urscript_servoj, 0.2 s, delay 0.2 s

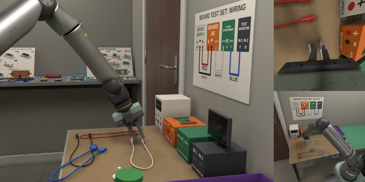R joints 41 47 -18 99 -13 18 -34, 337 -534 26, -5 -42 -91, -10 -90 42, 17. Torso joints 470. Camera -654 -332 365, 97 -19 -16, -19 -98 0
servoj([0.7229, 0.8223, -0.3207, 1.7283, -0.2303, 0.3056, -0.5861])
rq_move(215)
set_torso([0.470])

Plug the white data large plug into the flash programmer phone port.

servoj([0.7414, 0.8465, -0.3114, 1.7026, -0.2298, 0.3049, -0.5936])
